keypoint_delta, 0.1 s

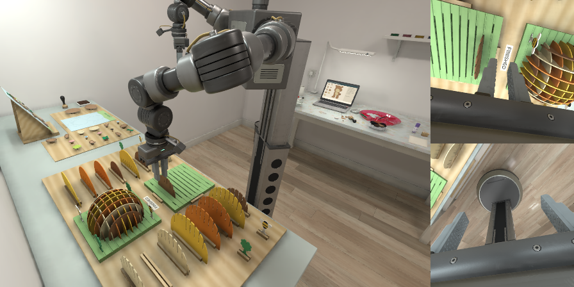R -158 208 1092, 0 100 0, -19 0 98, 110. L -154 458 572, 0 100 0, -69 0 -72, 18. Base. Camera 613, 3 50 87, 100 -5 0

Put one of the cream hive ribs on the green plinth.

R500500500 L502500443496500495504501503 B500500500
